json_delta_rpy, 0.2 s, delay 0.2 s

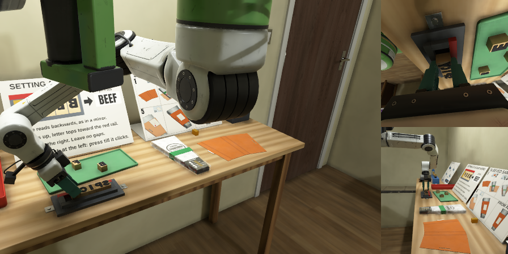R 735 33 47, -18 -46 -87, 93 -36 0, 29. Base. Camera 109 411 539, 50 -77 -39, -82 -56 6

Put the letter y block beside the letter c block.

{"arm": {"position": {"x": -0.6, "y": -2.1, "z": -3.2}, "grip": 0.21}}
